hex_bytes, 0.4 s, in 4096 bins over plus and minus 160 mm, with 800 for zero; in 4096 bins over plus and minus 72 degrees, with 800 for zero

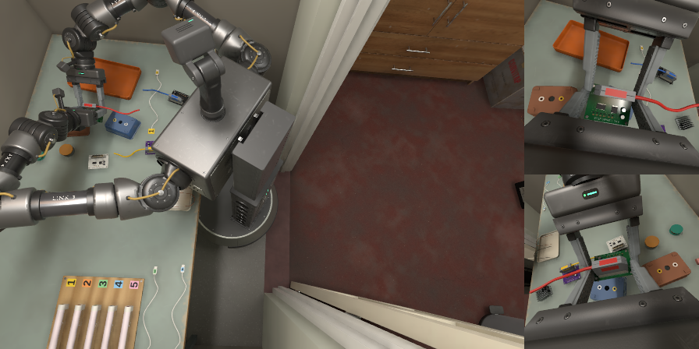R -535 955 555, -3 71 -70, -100 3 8, 65. L -537 972 539, 9 72 69, 99 -2 -10, 74. Base. Camera 1142, 8 95 30, 100 -8 0

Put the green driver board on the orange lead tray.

7FA8097BC80080080068A8008008008008008006AC800800800
